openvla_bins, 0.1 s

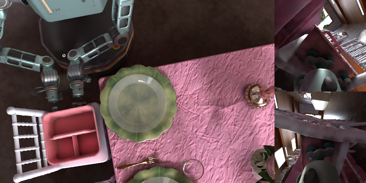R -407 106 1202, 23 95 -19, -34 26 90, 0. L -286 79 1197, 14 97 -20, -82 0 -57, 0. Camera 1582, 0 -20 -98

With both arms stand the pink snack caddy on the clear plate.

130 132 127 128 128 128 0 130 131 127 128 128 128 0
